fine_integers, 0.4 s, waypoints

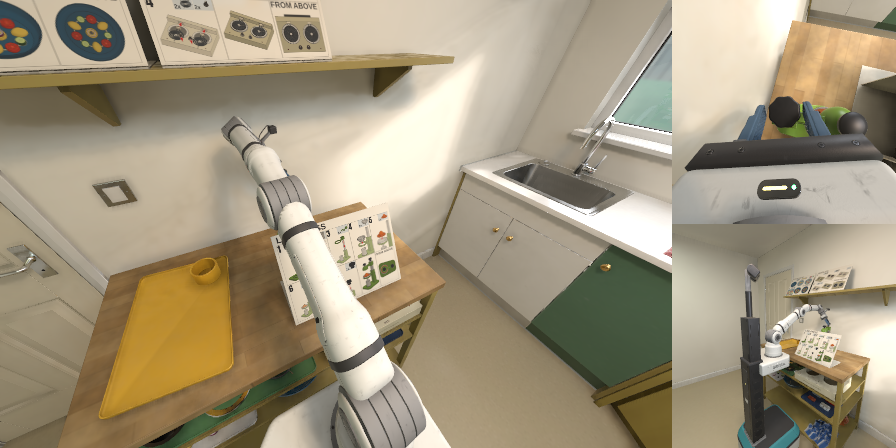R 817 -71 317, 19 -54 -82, -95 -32 0, 52. Base. Camera 0 111 726, 69 -35 -63, -46 -89 0
81659,-7079,31731,21988,-15789,6943,5250,0,0,0

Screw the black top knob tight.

81577,-7136,31789,26990,-8860,8528,5250,0,1,0
